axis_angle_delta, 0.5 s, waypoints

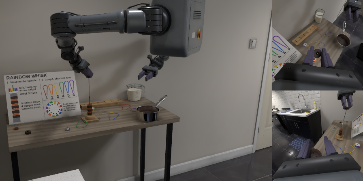R 288 -250 246, 7 96 -29, 100 -5 7, 43. L 523 -2 288, -8 -73 -68, -99 12 0, 26. Base. Camera -413 1264 617, 43 -86 -26, -89 -45 2

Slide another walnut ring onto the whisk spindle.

right position: 0.0 0.0 0.0
left position: 0.0 0.0 -8.7; rotation: 0.41 -0.28 0.87 0.1; gripper: 0.0
base: 0.0 0.0 0.0
